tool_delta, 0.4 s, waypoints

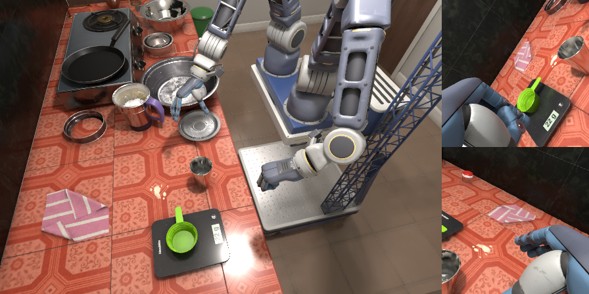R -95 601 593, 14 86 -48, -95 -1 -31, 81, tips 13 -10 103, 18 89 104, 3 90 105, -11 90 102. L 117 589 332, -15 99 -2, 99 15 4, 0, tips 18 -37 67, 14 -40 105, 6 -36 62, -8 -33 56. Camera 820, 0 79 61, 100 0 0

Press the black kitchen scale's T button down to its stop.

R503506582498553504500 L494423617509502507500t500500501i500500500m500500501r500500500
